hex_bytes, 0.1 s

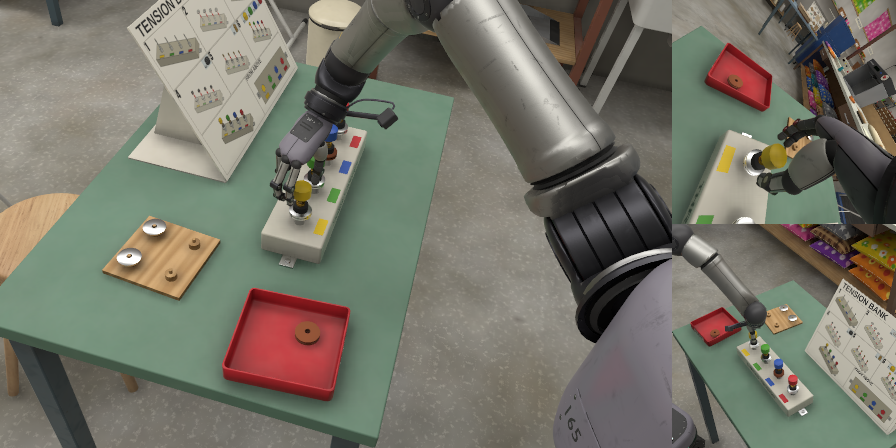R 5 612 692, -1 100 0, -66 0 -75, 50, tips 13 8 104, 20 70 105, 5 70 105, -8 34 55. Base. Camera 724, 7 70 71, 100 -10 0

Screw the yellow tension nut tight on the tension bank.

7FF7FD7F98037FF7F461D800800800800800800800800800800800800800800800
